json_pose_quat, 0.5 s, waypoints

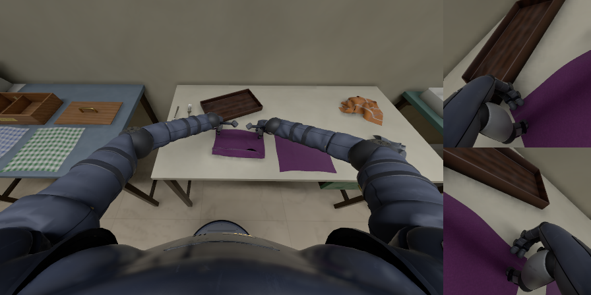R 635 -212 855, 0 0 -100, 100 -4 0, 22, tips 15 29 124, 24 65 125, 6 66 125, -10 40 66, -21 39 60. L 662 14 855, 0 0 -100, -99 13 0, 24, tips 15 -28 124, 23 -67 125, 6 -67 125, -10 -40 66, -21 -40 59. Base. Head 0 57. Camera 119 0 1523, 54 0 -84, 0 -100 0
{"right": {"position": [0.635, -0.212, 0.855], "rotation": [0.001, 0.722, 0.692, 0.002], "gripper": 0.022, "thumb": [0.015, 0.029, 0.124], "index": [0.024, 0.065, 0.125], "middle": [0.006, 0.066, 0.125], "ring": [-0.010, 0.040, 0.066], "little": [-0.021, 0.039, 0.060]}, "left": {"position": [0.662, 0.014, 0.855], "rotation": [0.000, -0.659, 0.752, -0.002], "gripper": 0.024, "thumb": [0.015, -0.028, 0.124], "index": [0.023, -0.067, 0.125], "middle": [0.006, -0.067, 0.125], "ring": [-0.010, -0.040, 0.066], "little": [-0.021, -0.040, 0.059]}, "base": [0.000, 0.000, 0.000], "head": [0.000, 1.001]}

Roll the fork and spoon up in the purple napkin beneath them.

{"right": {"position": [0.627, -0.212, 0.852], "rotation": [-0.001, 0.722, 0.692, -0.001], "gripper": 0.001, "thumb": [0.015, 0.035, 0.125], "index": [0.023, 0.059, 0.126], "middle": [0.007, 0.059, 0.126], "ring": [-0.010, 0.041, 0.066]}, "left": {"position": [0.654, 0.016, 0.852], "rotation": [0.000, -0.659, 0.752, 0.000], "gripper": 0.001, "thumb": [0.015, -0.035, 0.125], "index": [0.024, -0.060, 0.126], "middle": [0.006, -0.059, 0.126], "little": [-0.021, -0.039, 0.060]}, "base": [0.000, 0.000, -0.001]}
